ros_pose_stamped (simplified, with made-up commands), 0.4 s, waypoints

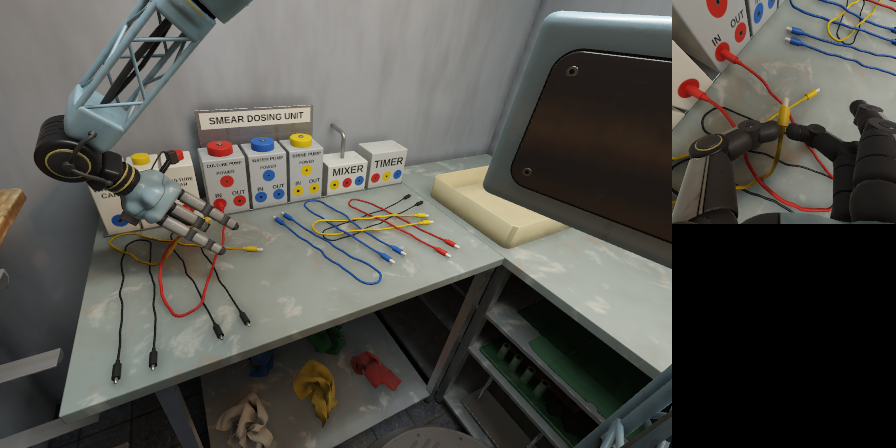R 762 204 898, 2 -61 -79, -97 -20 13, 6, tips 0 -17 160, 30 95 176, 0 12 161, -30 108 171. Camera 119 391 1332, 59 -58 -56, -67 -74 7
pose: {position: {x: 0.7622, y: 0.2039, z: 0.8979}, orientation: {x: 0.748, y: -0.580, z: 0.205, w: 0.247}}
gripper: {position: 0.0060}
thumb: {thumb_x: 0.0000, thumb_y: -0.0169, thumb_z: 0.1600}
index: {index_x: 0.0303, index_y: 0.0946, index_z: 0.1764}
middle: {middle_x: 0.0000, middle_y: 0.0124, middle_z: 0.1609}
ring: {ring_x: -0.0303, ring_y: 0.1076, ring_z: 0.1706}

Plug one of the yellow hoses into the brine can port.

pose: {position: {x: 0.8063, y: 0.2279, z: 0.8947}, orientation: {x: 0.866, y: -0.387, z: 0.256, w: 0.188}}
gripper: {position: 0.0000}
thumb: {thumb_x: 0.0000, thumb_y: 0.0098, thumb_z: 0.1396}
index: {index_x: 0.0303, index_y: 0.0939, index_z: 0.1762}
middle: {middle_x: 0.0000, middle_y: -0.0257, middle_z: 0.1288}
ring: {ring_x: -0.0303, ring_y: 0.1079, ring_z: 0.1706}
